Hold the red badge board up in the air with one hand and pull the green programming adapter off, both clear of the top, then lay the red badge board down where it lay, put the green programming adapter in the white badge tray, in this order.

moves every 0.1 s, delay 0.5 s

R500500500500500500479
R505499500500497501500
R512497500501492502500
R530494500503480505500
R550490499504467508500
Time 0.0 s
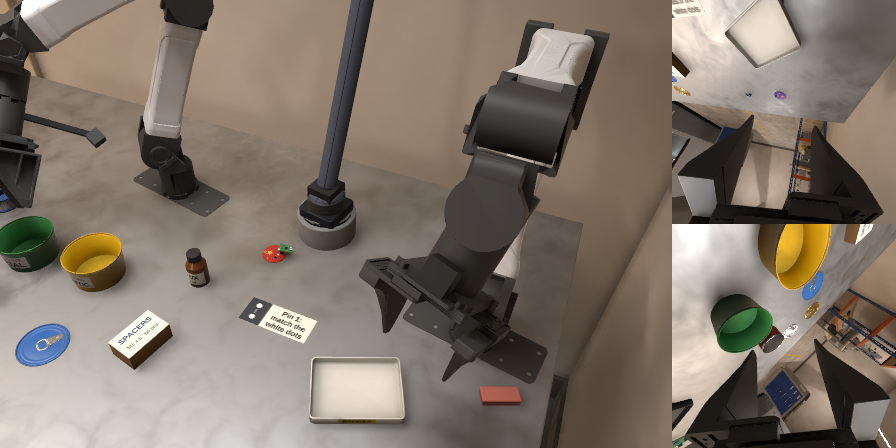C541 R379632407491569428565449444075 L519619334455581463573510433075

R566488500505456511500
R575488501504450513500
R578492502503448514500
R579497502501447514500
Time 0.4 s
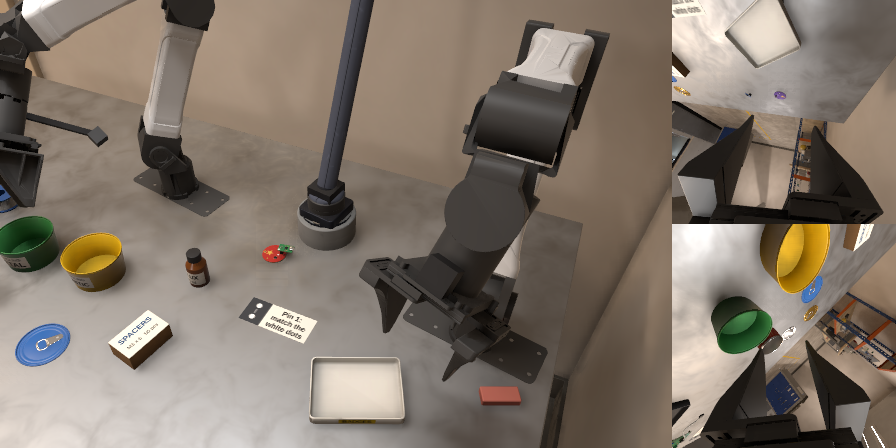C541 R381632407494569428568450447054 L519619334455581463573510433075

R579501502500447515500
R580505502499447514500
R580510503498448514500
R580514503496448513500
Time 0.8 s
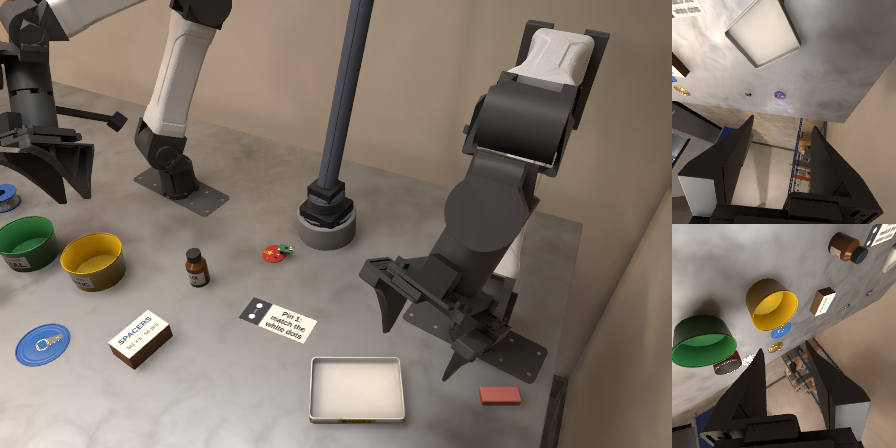C541 R403628407521574436592462486054 L519619334455581463573510433075

R580521503494448512500
R578530502494449512500
R570538502494454510500
R558542503494461508500
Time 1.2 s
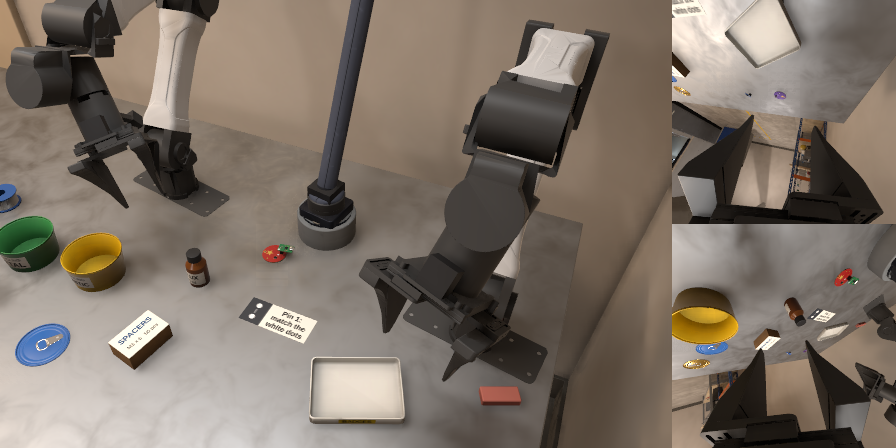C541 R430628407543579456586478545054 L519619334455581463573510433075

R540538504496473505500
R522529503498484503500
R510519501
hold
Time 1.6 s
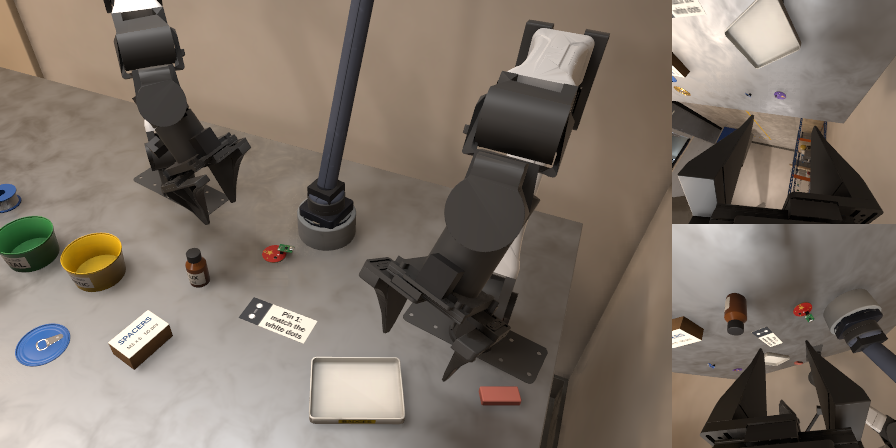C541 R457636407552583480546494589054 L519619334455581463573510433075

hold
hold
R500503501500499501500
hold
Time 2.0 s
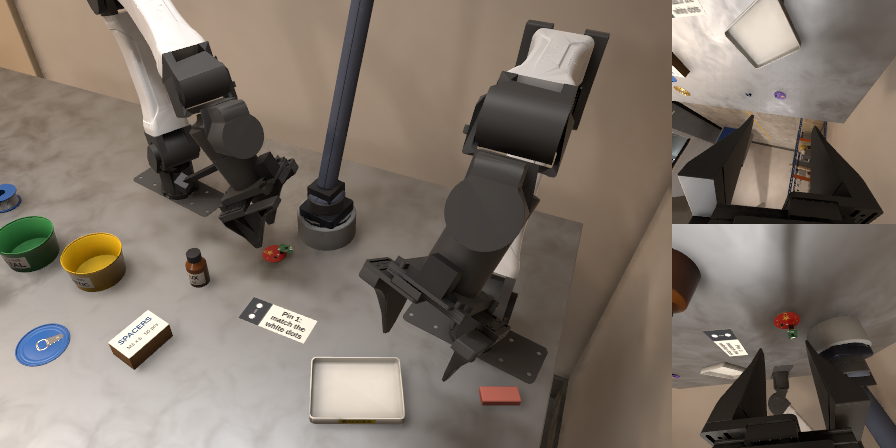C541 R470647408552585491517500599054 L519619334455581463573510433075

hold
hold
R501505501
R502509502500498501500
R505516503500497501500
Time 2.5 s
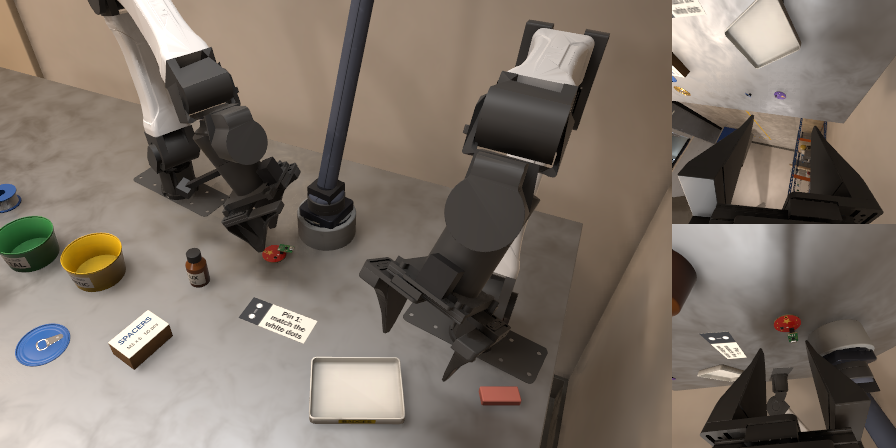C541 R471648408551585492516500599054 L518619334455581463573510433075

R506522504500496501500
R506525504
R503524504501498501500
R502518502
R500512501500499501500
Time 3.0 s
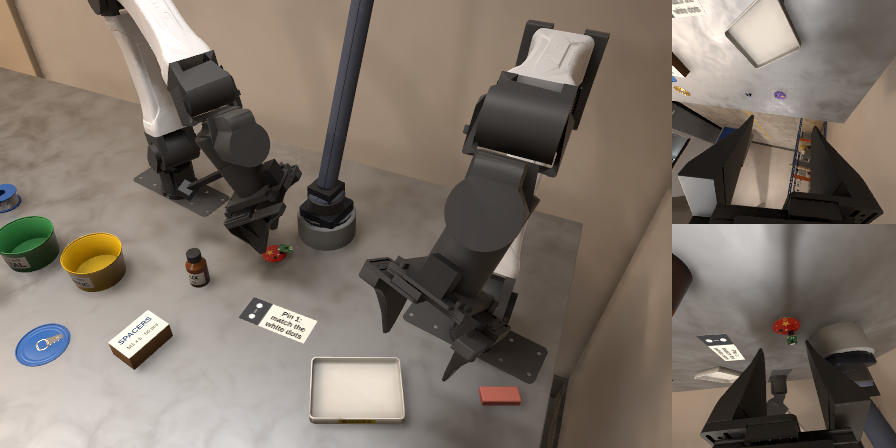C541 R471650408551586493515500599054 L519619334455581463573510433075

hold
R500505501500499500460
R500505501500499500460
R500505501500499501460
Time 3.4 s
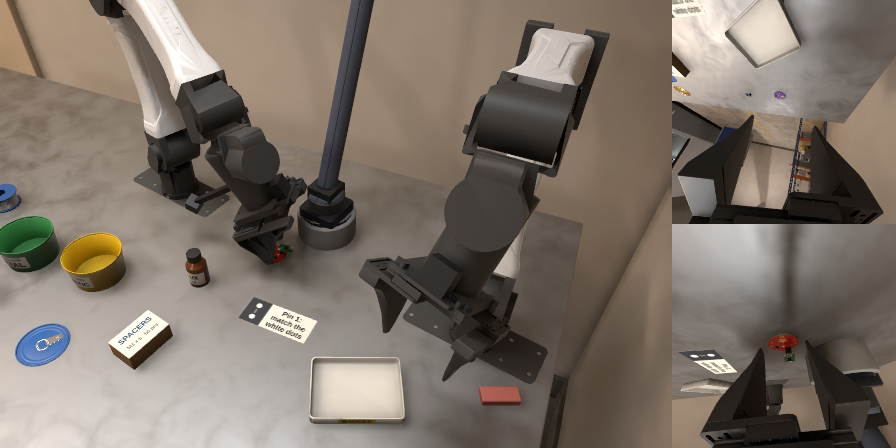C541 R473657409551586495512499599054 L519619334455581463573510433075

R499505502500499501490
R499505501500500501490
R499505501500500501490
hold
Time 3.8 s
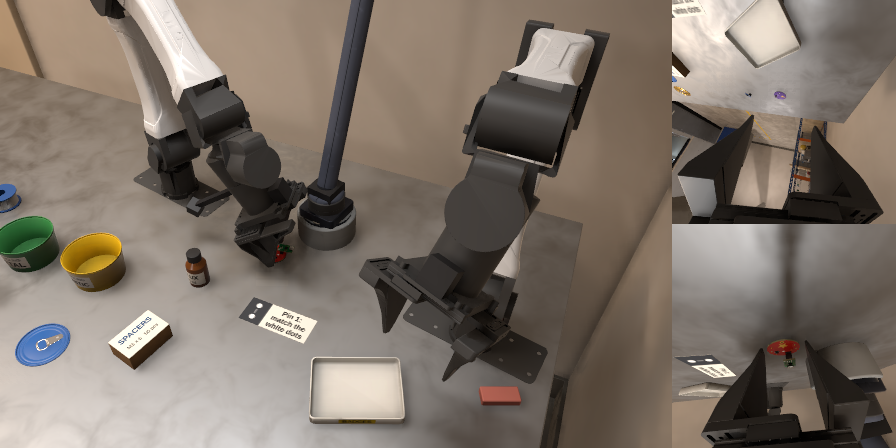C541 R473659409551586495512499599042 L519619334455581463573510433075

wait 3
R498501502 L495498505498504504460
R498495502 L487496511496509509460
R498480502500500499500 L474492524491518520460
R499462497498503496500 L461487536487528529500
R499442488494508485500 L453483546485536535500
R495432479491514475500 L450481550485541536500
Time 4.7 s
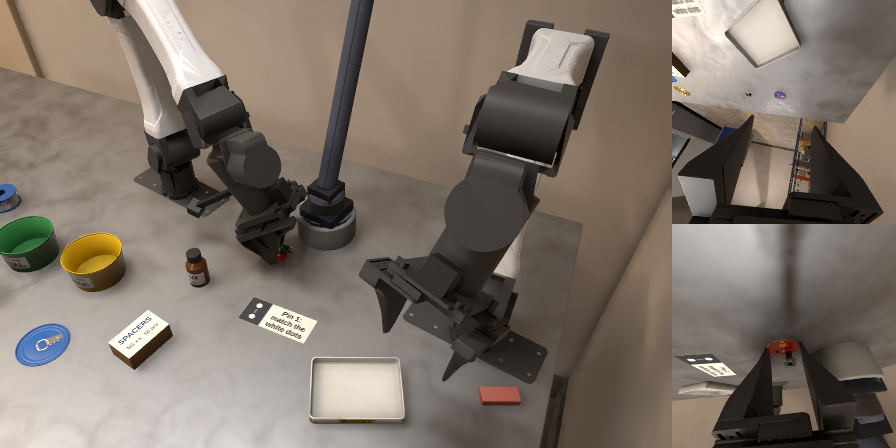C541 R473658409551586494512500599039 L518619334455581463573510432075

R489433474487517467500 L451481552485544536500
R487438471485517464500 L451481553486545535500
R485444470480515462500 L451482554486547533500
R484449470477513463500 L451482555486547531500
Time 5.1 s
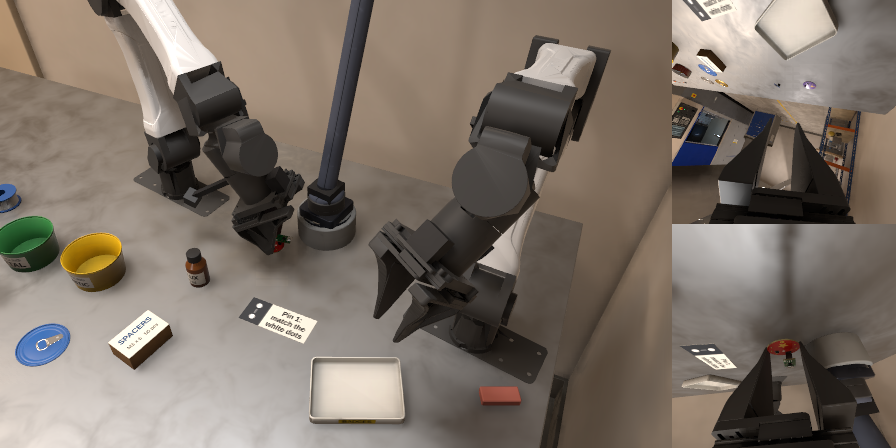C541 R473651409553585493513499599039 L509616342429563468552517416030

R483452472472509466500 L453483554487543527500
R483454474469505471500 L456487551488538523500
R485463480472502480500 L466492541492527515500
R489472487477500487500 L476497529496516509500
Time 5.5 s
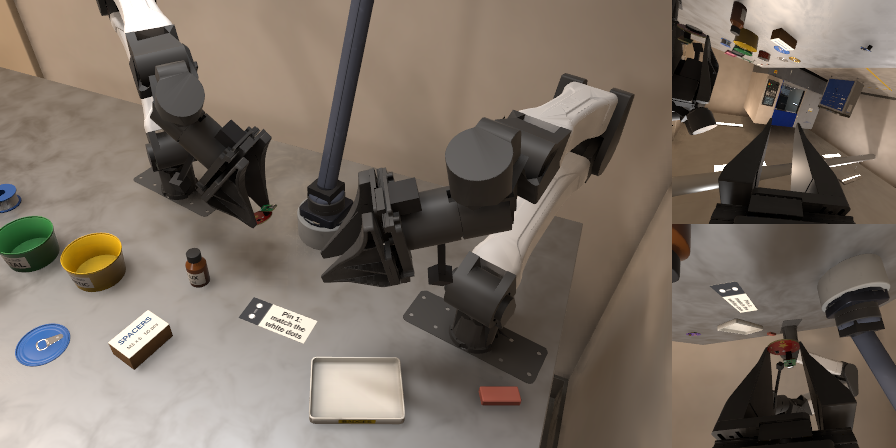C541 R470629400577556469534505594039 L491609359403523505497511401030

R494484494486500494500 L487502518498508503500
R498493498493500497500 L493503509
R500499500
hold
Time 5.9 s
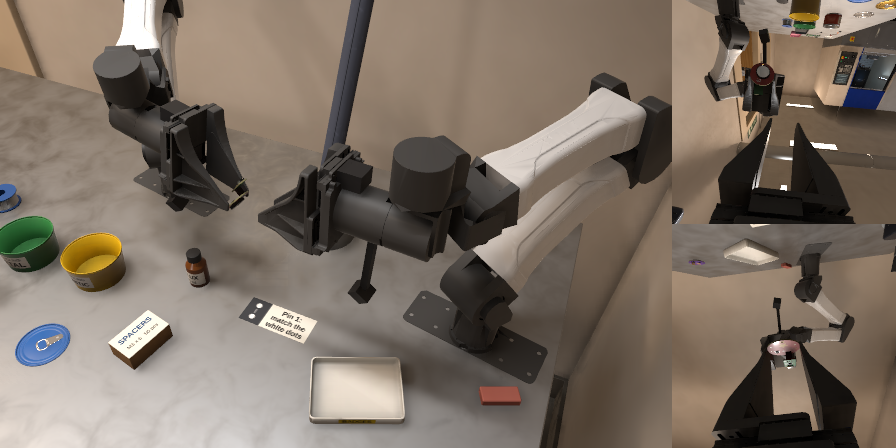C541 R464613389586510450548518586039 L475603376413498549451487414030

hold
hold
hold
L499497502
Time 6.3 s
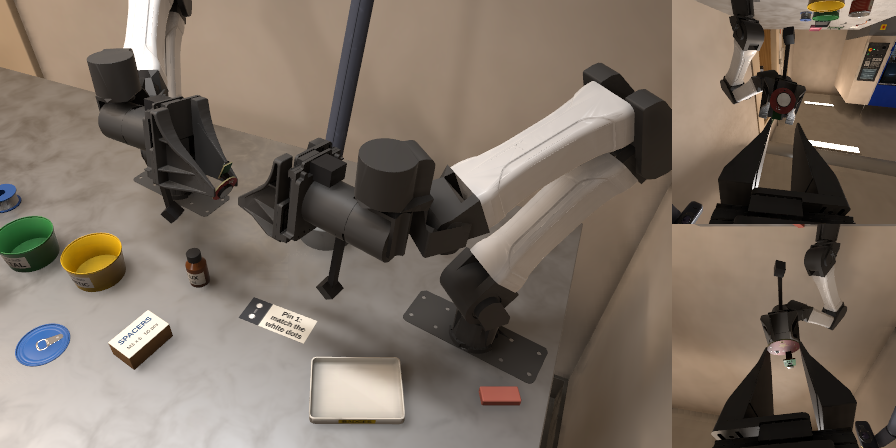C541 R462607387586494449551528582039 L470603382419496558444483419030

L498495505500500500500
L495493509500499499500
L492490514500498499500
L486489517500498499500
L482489518
L481491517
L483493515
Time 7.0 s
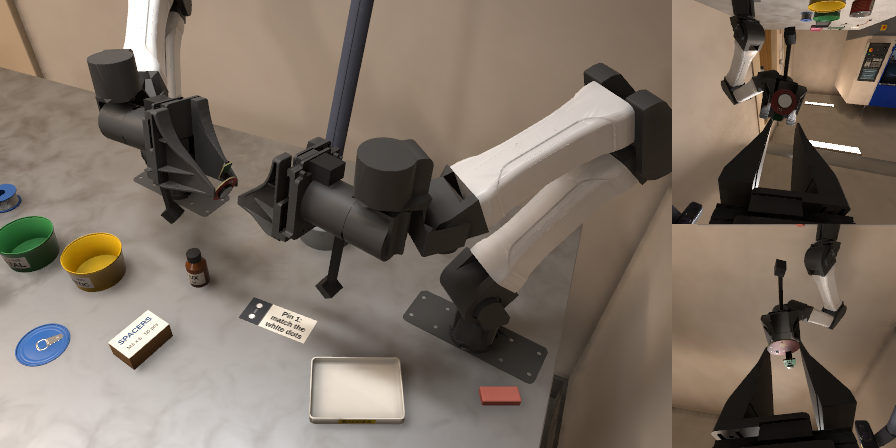C541 R462607386586494449551528581039 L470603382419496558443483419030

L487495511500500500500
L491495507
hold
hold
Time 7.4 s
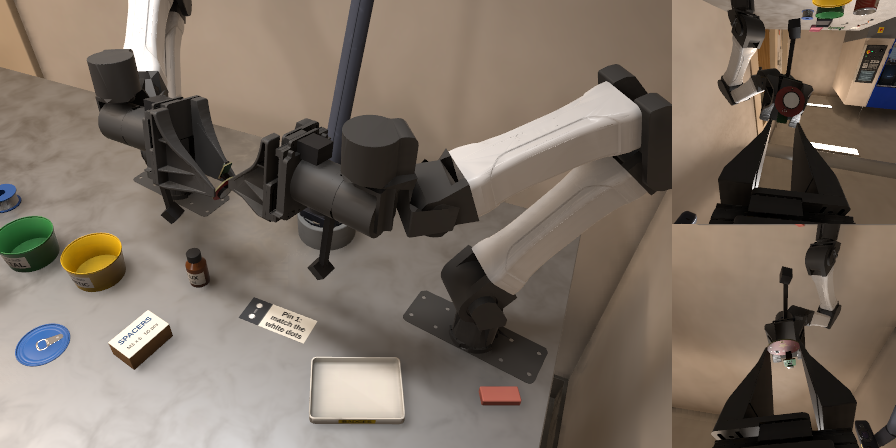C541 R462607386586494449551528581039 L466600387418497557445484418030

L499497500500500501500
hold
hold
L499497501500500501469
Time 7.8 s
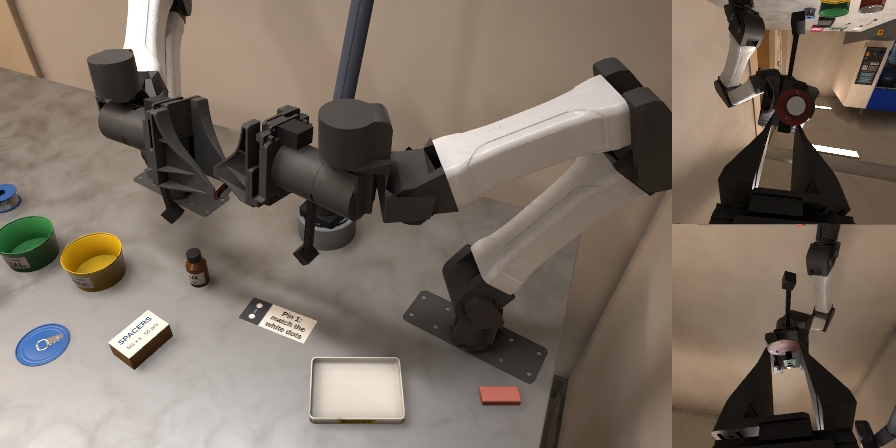C541 R462607386586494449551528581039 L462599391418498556444485418030

hold
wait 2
R500502501 L499496501
R500503501501499500500 L499494501500500502500
R500506501503499500500 L500489502500501504500
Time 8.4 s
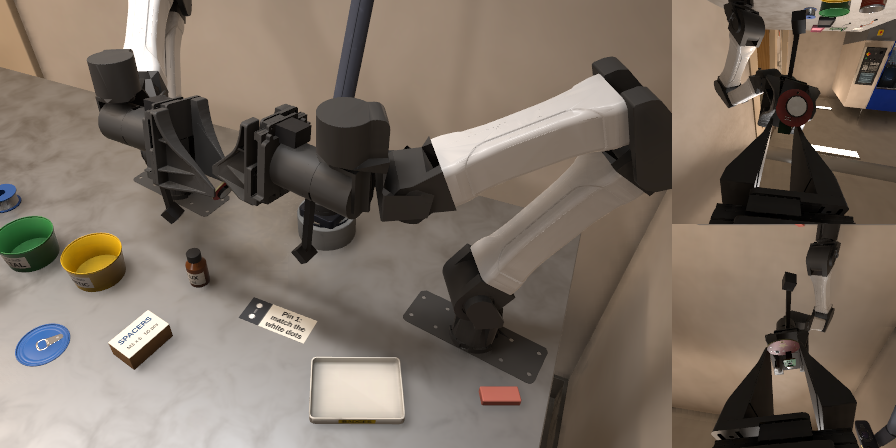C541 R462607386586494449551528581039 L461599392418497557444485418018

R501510501505499500500 L500482503499502507500
R501514501506500500500 L500475504499502510500
R501517502508500500500 L499468506499503513500
R501521502510500500500 L499460507498503517500
R501526503513500500500 L500453509498504520500
R501529504514500501500 L501446510498505523500
R502532504516500501500 L501438511498505526500
R502536504 L502434511497505527500
R503535505517500500500 L503432511497505528500
R501536504518500500500 L502433509
L502444504
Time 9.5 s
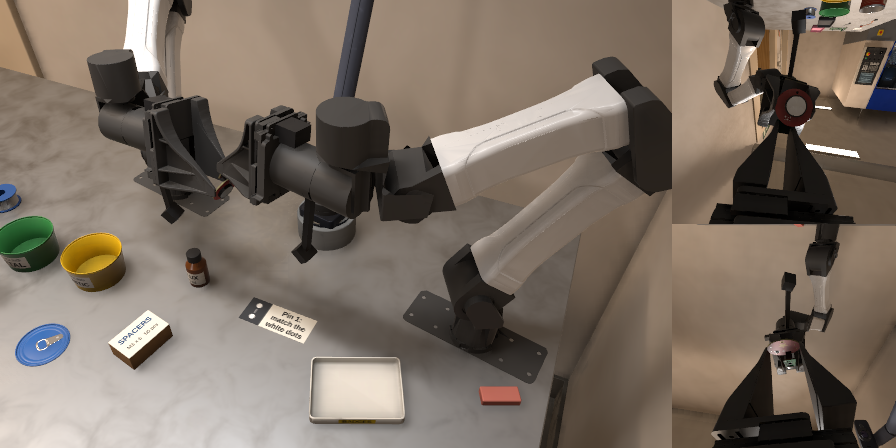C541 R463608387586495449550527582039 L461598392418497557444484419014

L504471502499502513500
hold
hold
hold
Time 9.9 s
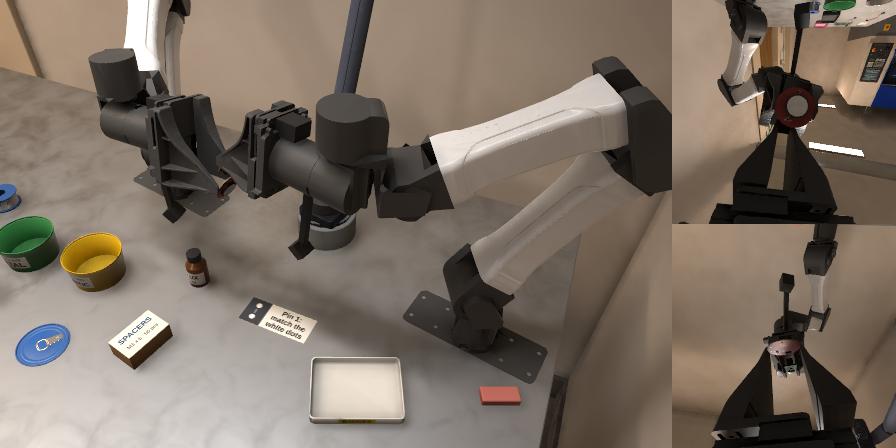C541 R464608387587495450549527583039 L461594394420493559443480420014

R498512503505501501500 L506498499
R498516505506501502500 L510501496500500500500
R499527512513500507500 L519509485503496495500
R500535517519498513500 L528520473506491487500
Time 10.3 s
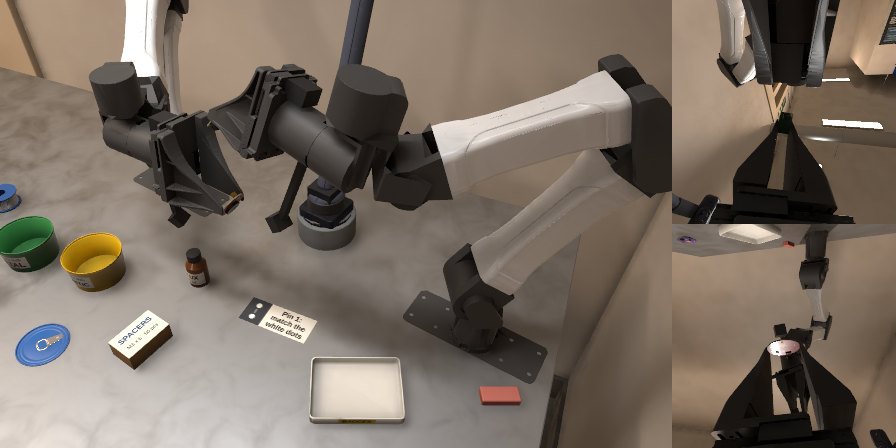C541 R464614387587501450549517585039 L461581395423479561446469422014

R505541524524495523500 L535533462509484478500
R510541528524492530500 L537542456511479470500
R514540530522487536500 L533546457513475466500
R515539529519484539500 L529548461513474463500
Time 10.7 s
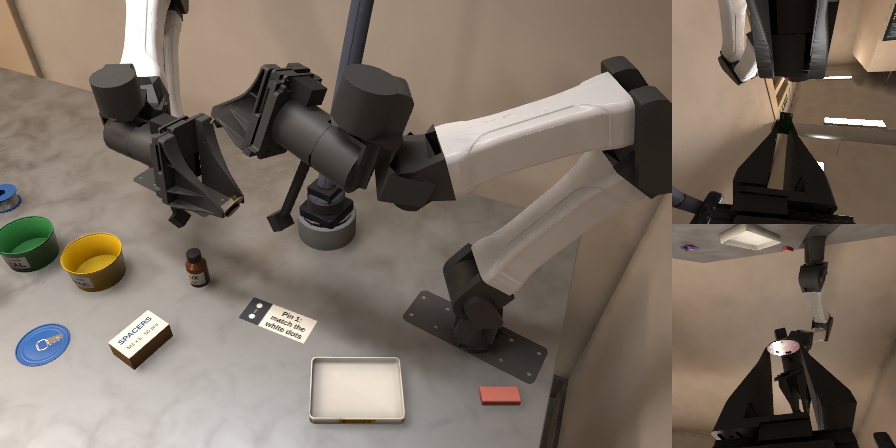C541 R463616388586504450549515586039 L463581394424479561446468422014

R516539528515481539500 L527544463511473463500
R515538526511480537500 L527540464508473464500
R513538522507483529500 L528540464507473463500
R510537516505487521500 L529542465506473462500
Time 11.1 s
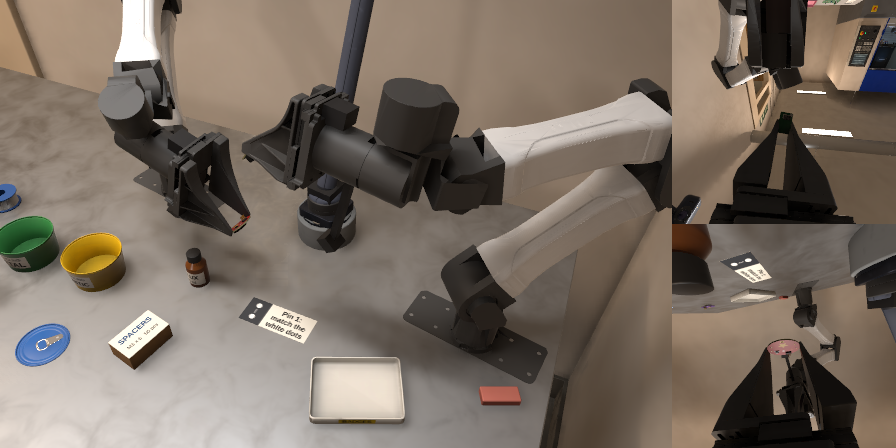C541 R465630395584535459543503590039 L473589383412491547455486412014

R507533511503492512500 L530544465505474460500
R507527505 L530544466504476460500
R505521502 L530548466503477459500
R503517502 L529551466502479459500
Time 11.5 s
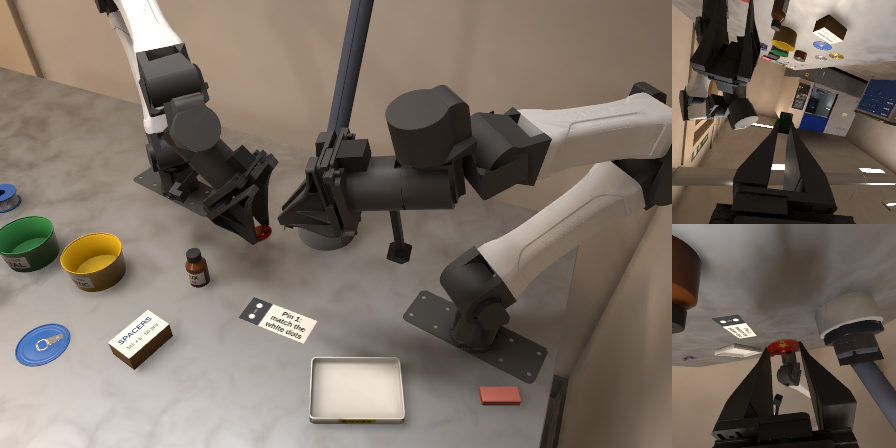C541 R470643405564575485523500597039 L482605370406528519484512402014

R501511502 L526555470502482462500
L522555475502486468500
R500503501 L516544483501491478500
L510533491
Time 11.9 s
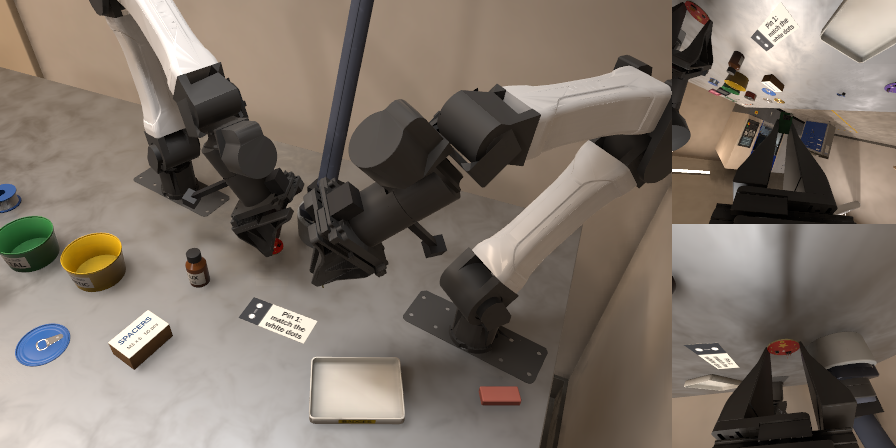C541 R473655409550586495512499599039 L492620358426567496522517404014

L505520496500498494500
R499503502500500501511 L502511499
hold
hold
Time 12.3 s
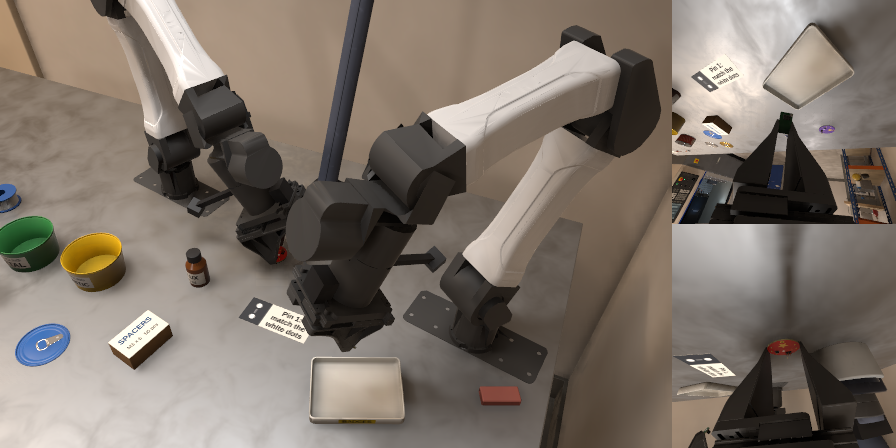C541 R474658409551586495511499599039 L500638348464592485547504412014

hold
hold
hold
R499499504 L501506500
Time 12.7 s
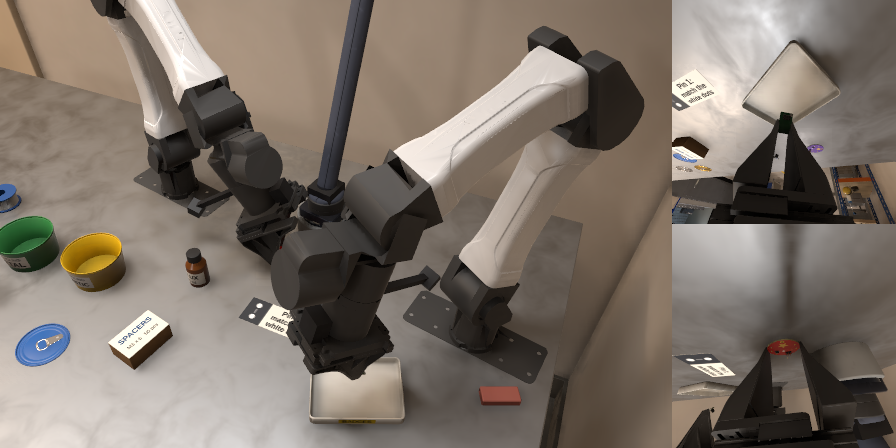C541 R474658409551586494511500599045 L503647346475595484550499414014

R498492504 L501511500
R493478504 L501519499
R490463501 L500525499500499499500
R483452501 L500527499
R476451502 L500524499
R476462503 L500517500
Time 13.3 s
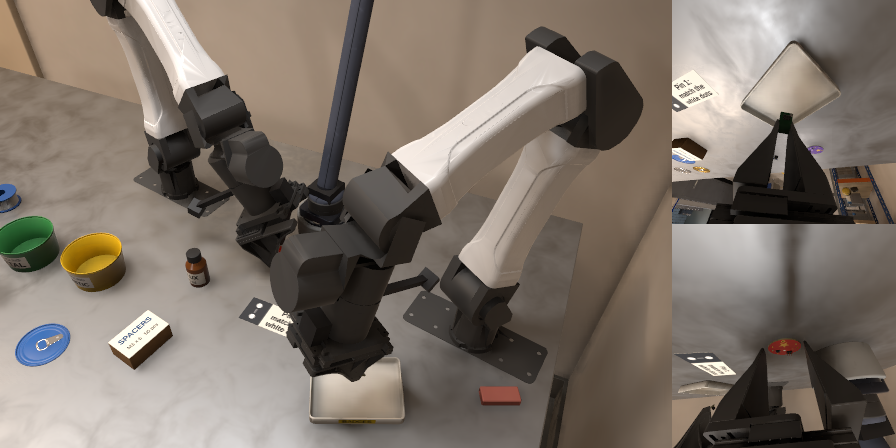C541 R474658409550586494511500599050 L503648346475596484551499414014

R482474503 L500511500
R490486502
hold
R499496500500500499500
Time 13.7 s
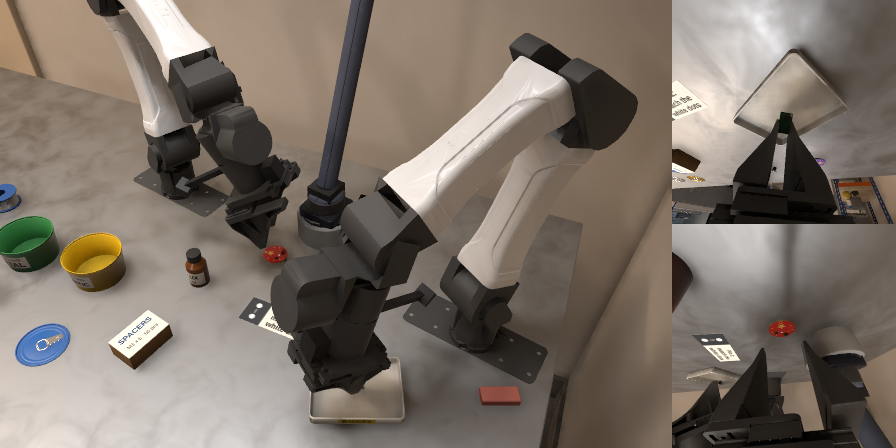C541 R469647410550587495511500599050 L503655346476596485551499414014

hold
hold
L501507500500499500513
hold
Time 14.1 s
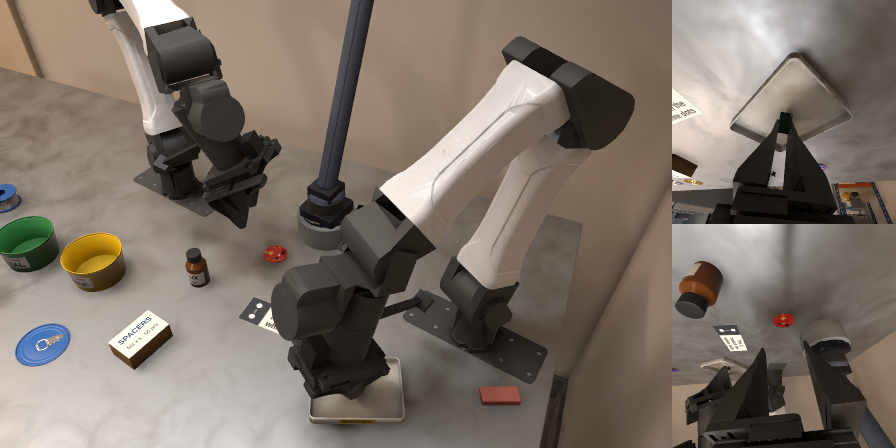C541 R463639411549587495511499599050 L502657346476596484551499414014

L501506500
L501505500500500499500
L501504500
L501500500
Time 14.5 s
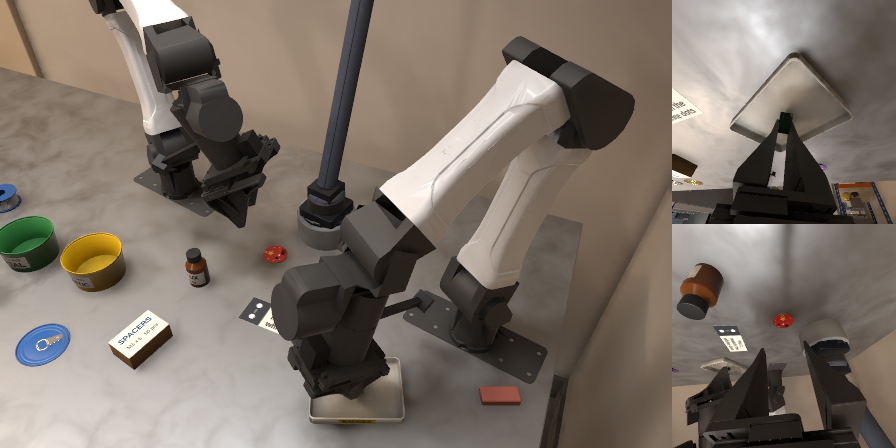C541 R463639411550587496511499599050 L502657346476596484551499414014

L502493500
L505479501
L508464504
L515453508
L522452512
L522462513
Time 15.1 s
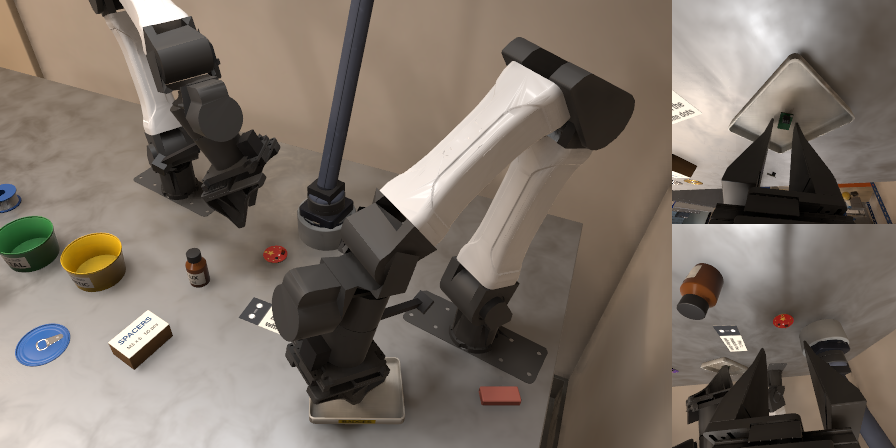C541 R463639411550587495511499599050 L502658345475596484551499414027

L516474510
L508486506
hold
hold
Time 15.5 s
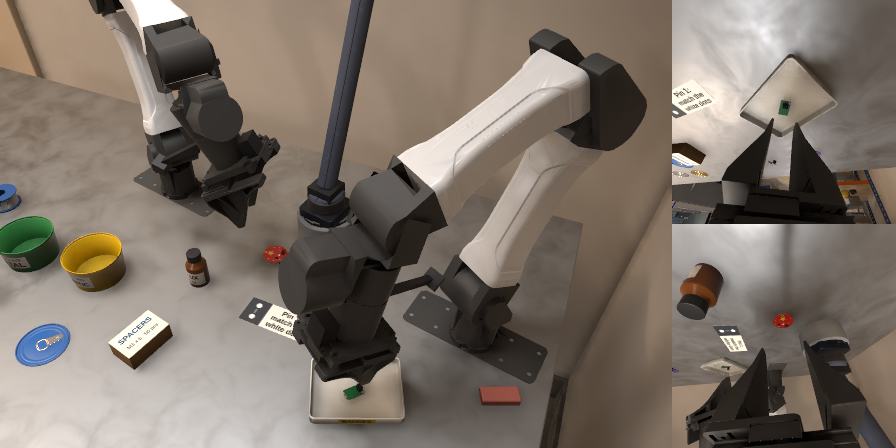C541 R463639411550587495511499599050 L506646347476596484551499414027

hold
hold
hold
hold
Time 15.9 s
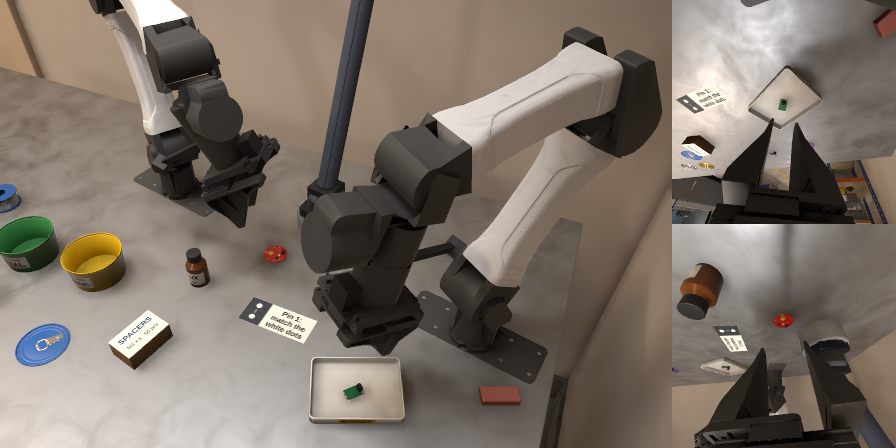C541 R463639411550587495511499599050 L511638351476596485551499414027

hold
hold
hold
hold
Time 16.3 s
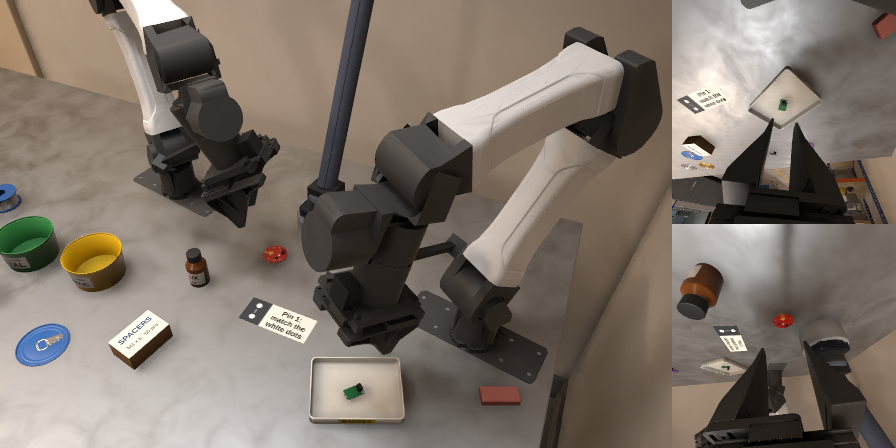C541 R463639411550587495511499599050 L511638351476596485551499414027

hold
hold
hold
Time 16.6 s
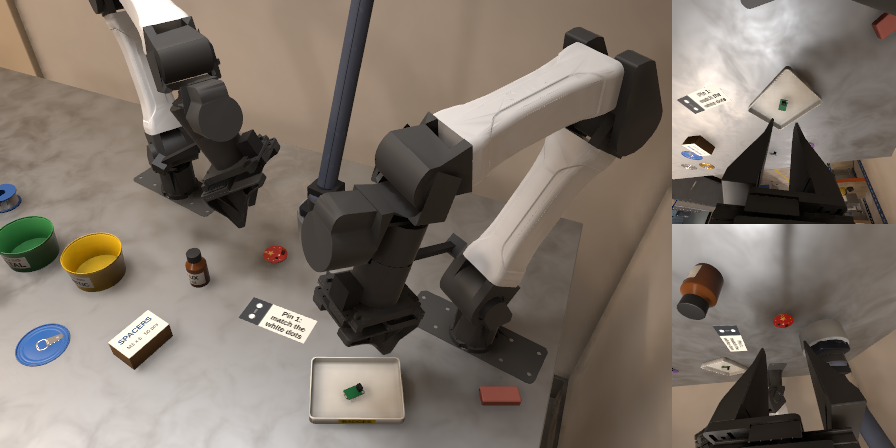C541 R463639411550587495511499599050 L511638351476596485551499414027

hold
hold
hold
hold
hold
hold
hold
hold
hold
hold
hold
hold
hold
hold
hold
hold
hold
hold
hold
hold
hold
hold
L500498499
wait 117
done
